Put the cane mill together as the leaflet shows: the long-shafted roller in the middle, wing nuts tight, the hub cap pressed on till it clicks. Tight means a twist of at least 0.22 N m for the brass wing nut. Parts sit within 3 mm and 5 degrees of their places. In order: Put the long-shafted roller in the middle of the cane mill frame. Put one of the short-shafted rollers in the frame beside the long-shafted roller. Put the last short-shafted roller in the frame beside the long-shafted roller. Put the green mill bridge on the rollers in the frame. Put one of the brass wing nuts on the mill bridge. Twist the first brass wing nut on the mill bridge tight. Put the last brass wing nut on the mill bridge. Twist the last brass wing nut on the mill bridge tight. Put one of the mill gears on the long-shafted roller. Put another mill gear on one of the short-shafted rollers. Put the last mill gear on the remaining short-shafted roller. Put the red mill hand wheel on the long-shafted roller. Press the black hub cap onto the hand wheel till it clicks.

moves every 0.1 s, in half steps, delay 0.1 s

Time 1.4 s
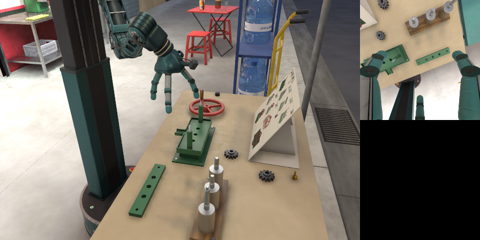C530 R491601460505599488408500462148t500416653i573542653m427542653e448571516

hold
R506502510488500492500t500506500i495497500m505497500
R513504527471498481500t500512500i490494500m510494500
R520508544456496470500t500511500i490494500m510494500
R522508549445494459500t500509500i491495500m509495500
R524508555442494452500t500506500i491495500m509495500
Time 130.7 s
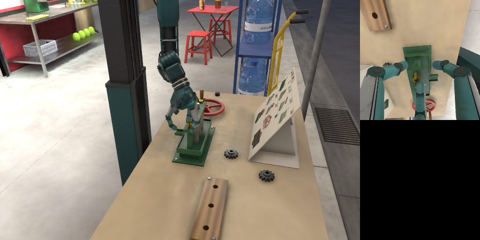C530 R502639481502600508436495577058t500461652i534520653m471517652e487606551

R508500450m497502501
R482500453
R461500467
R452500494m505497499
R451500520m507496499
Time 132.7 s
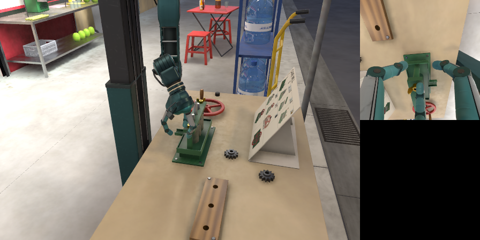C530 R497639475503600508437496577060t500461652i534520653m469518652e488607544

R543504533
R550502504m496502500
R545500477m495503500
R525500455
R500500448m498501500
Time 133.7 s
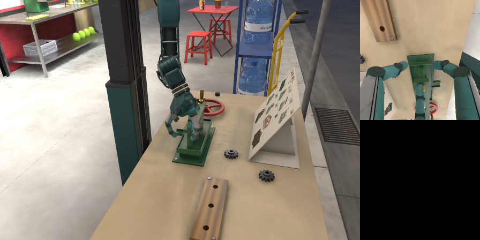C530 R500639471503600508437496577065t500461652i534520653m462522653e488607541

R502502558
R525504545
R537504523m496502501
R528502507m495503502
Rm495503502
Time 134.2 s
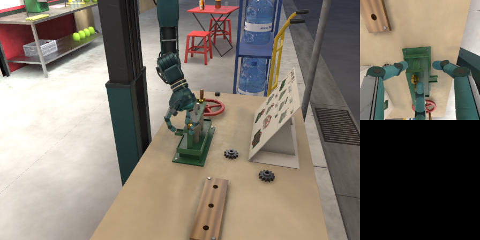C530 R501640481502600508436495577059t500461652i534520653m470517651e488606551

Rm496503501
hold
Rm497502500
Rm498501500
R504502500
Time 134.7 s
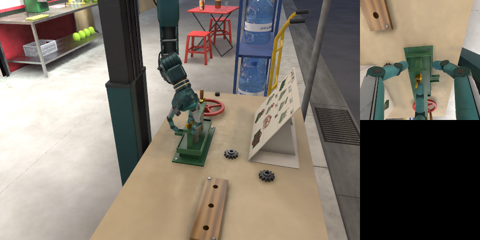C530 R502640481503600508436495577063t500461652i534520653m465520653e487606551

R506502498
R508500496
R510500494m501500500
R512500494
R512500492
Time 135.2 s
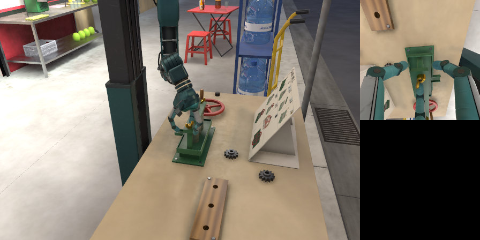C530 R504640480502600508436495577063t500461652i534520653m464521653e487606550

R512500492m502499500
R512500492m502499499
R508500490m503498499
R504500486m504498499
R501500484m506496499
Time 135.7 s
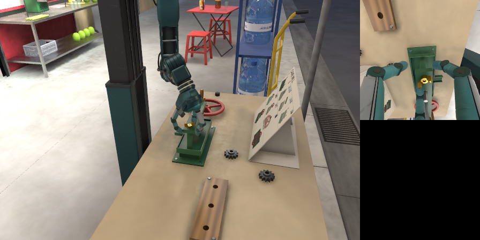C530 R506640479502600509436495577065t500461652i534520653m462522653e487607548

R501500484m508495499
R499498482m510494498
R499498482m512493498
R499500480m514492498
R499500478m516491497
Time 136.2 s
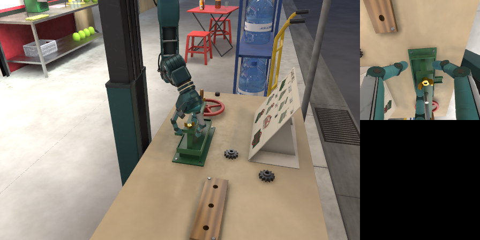C530 R506640477503600509436495576068t500461652i534520653m458524653e487607546

R499498478m518490497
R499498476m520489496
R499500474m522487495
R497500474m524486494
R497498476m527484494
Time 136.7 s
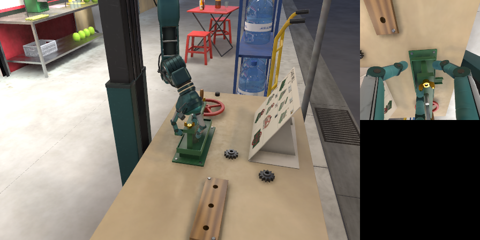C530 R506640475503600510435494576070t500461652i534520653m455526653e488607543

Rm529483493
Rm532482492
Rm533481491
Rm535480490
Rm537479489
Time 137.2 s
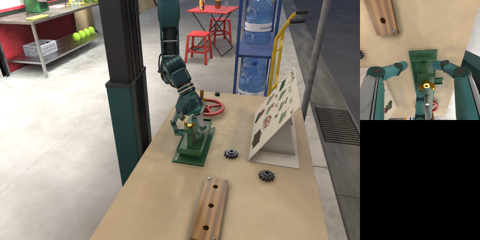C530 R506640475503599510435494576070t500461652i534520653m455526653e488607542

Rm538478487
Rm539478486
R497498476m539477485
Rm540477484
Rm540477484
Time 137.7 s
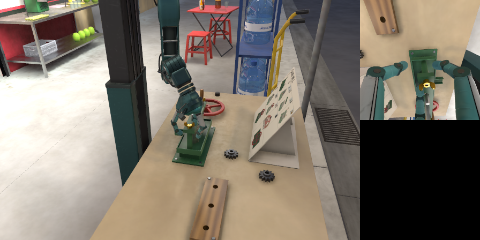C530 R506640475503599510435494576068t500461652i534520653m458524653e488607543

R495498476i499499500m525486493
R496496498t500504499i494497498m512493497
R495494526t500507498i490494497
R493486534m509495498
R491472528t500497501i504502501m503499500
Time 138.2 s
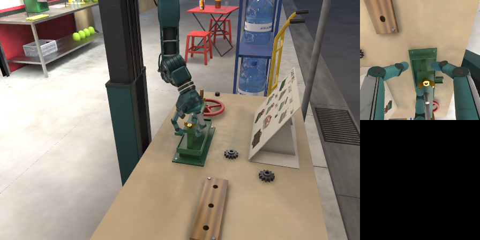C530 R506640478503600508436495577057t500465652i529517651m465520652e487607547

R496456514496488498500
R502446504492474496500m498501501
R512448492478456495500
R521458483462442493500
R527470481452434494500
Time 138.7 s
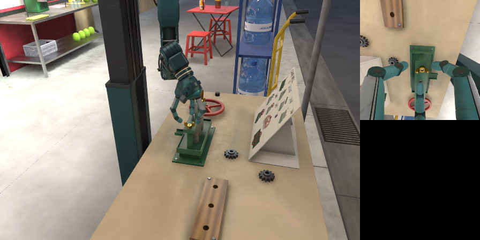C530 R506628480504600500423503564059t500462652i533519652m467519652e488607547

R529478483446434496500
R531488483442436500500
R533496481442438504500
R535500477442438510500
R535504475442438516500
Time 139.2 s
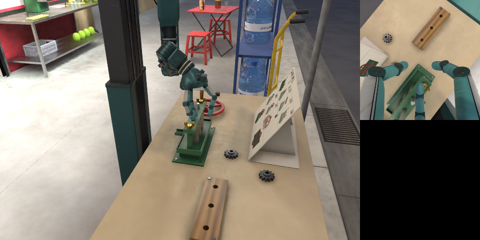C530 R514623474518589458402521503060t500462652i533519652m467519652e488605557

R537508477443438522500
R537510479445438526500
R539512481449438534500
R541516479453440541500
R541518477459440547500
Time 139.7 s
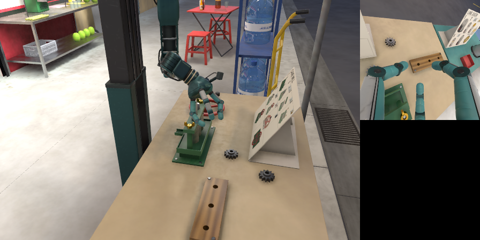C530 R524625468533567433417487446060t500462652i533519652m467519652e487605559

R541520479464440551500
R541520481466442553500
R541522483468444555500
R540522485468444555500
R540524487468442555500
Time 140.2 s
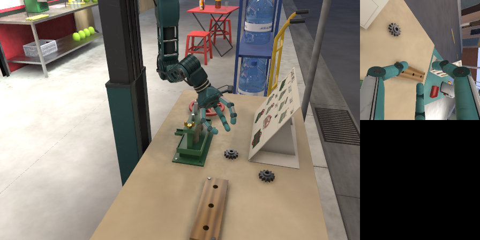C530 R536630462540560431472436428060t500462652i533519652m467519652e486607547

R538526487466442555500
R538526489466444553500
R538526491464444553500
R538528491464444553500
R536530491462444553500
